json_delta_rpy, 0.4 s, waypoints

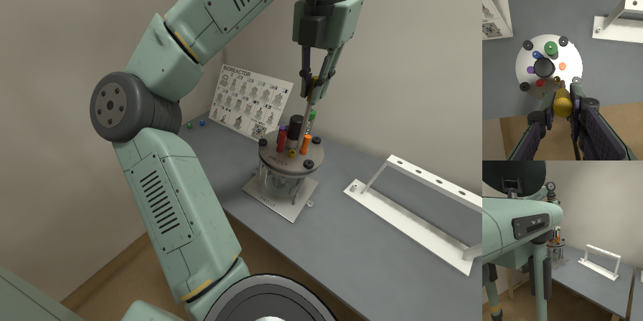R 632 29 1192, 17 -9 -98, -41 -91 1, 18. Base. Head 22 45. Camera 232 30 1351, 66 26 -70, 37 -93 0

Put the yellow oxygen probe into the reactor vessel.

{"arm": {"position": {"x": 12.4, "y": 10.2, "z": -12.0}, "rotation": {"roll": 1.1, "pitch": 0.8, "yaw": 1.2}, "grip": 0.00}}
